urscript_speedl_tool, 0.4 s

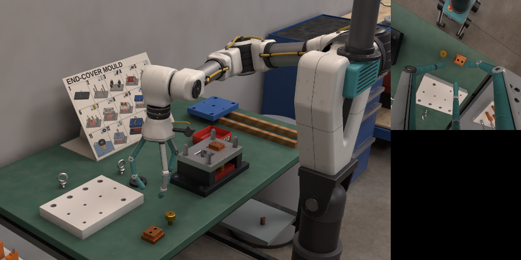R -83 740 1232, -2 100 -4, -63 -5 -78, 59, tips 0 -36 199, 31 18 200, -31 18 199. Base. Camera 1735, 1 42 91, 100 -3 0

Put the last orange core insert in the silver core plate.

speedl(in_tool([0.001, 0.006, 0.183, 0.00, 0.01, -0.04]), a=5)
rq_move(167)
set_thumb([0.000, 0.000, 0.000])
set_index([0.000, 0.000, 0.000])
set_middle([0.000, 0.000, 0.000])
set_base([0.000, 0.000, 0.000])
